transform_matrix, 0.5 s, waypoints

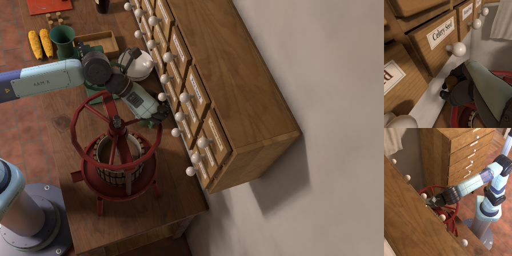R 383 -522 1242, 58 -39 -71, -56 -83 0, 6, tips 17 33 125, 21 48 121, 4 59 125, -13 66 121, -19 37 94. Camera -140 -696 2175, 46 6 -88, 41 -90 15
matrix: 0.588 -0.561 0.583 0.383 -0.402 -0.828 -0.392 -0.522 0.702 -0.003 -0.712 1.242; gripper: 0.006; thumb: 0.017 0.033 0.125; index: 0.021 0.048 0.121; middle: 0.004 0.059 0.125; ring: -0.013 0.066 0.121; little: -0.019 0.037 0.094

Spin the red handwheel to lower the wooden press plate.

matrix: 0.474 -0.744 0.470 0.260 -0.528 -0.668 -0.525 -0.567 0.705 0.001 -0.710 1.242; gripper: 0.002; thumb: 0.016 0.037 0.124; little: -0.021 0.041 0.097
